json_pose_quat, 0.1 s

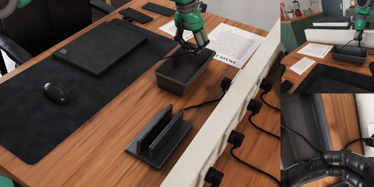R 849 -307 147, 22 -14 -96, 29 -94 21, 0, tips 0 -7 130, 12 2 131, -12 3 131. L 654 89 296, 78 -59 -22, -63 -76 -16, 126, tips 0 75 145, 12 -74 147, -12 -74 147. Camera 263 -937 683, 41 64 -65, 86 -50 5
{"right": {"position": [0.849, -0.307, 0.147], "rotation": [0.089, 0.979, 0.155, 0.100], "gripper": 0.000, "thumb": [0.000, -0.007, 0.130], "index": [0.012, 0.002, 0.131], "middle": [-0.012, 0.003, 0.131]}, "left": {"position": [0.654, 0.089, 0.296], "rotation": [0.151, 0.715, -0.310, 0.607], "gripper": 0.126, "thumb": [0.000, 0.075, 0.145], "index": [0.012, -0.074, 0.147], "middle": [-0.012, -0.074, 0.147]}}

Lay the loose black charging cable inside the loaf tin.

{"right": {"position": [0.878, -0.301, 0.143], "rotation": [0.101, 0.977, 0.146, 0.115], "thumb": [0.000, 0.008, 0.118], "index": [0.012, -0.009, 0.123], "middle": [-0.012, -0.010, 0.122]}, "left": {"rotation": [0.152, 0.715, -0.311, 0.607]}}
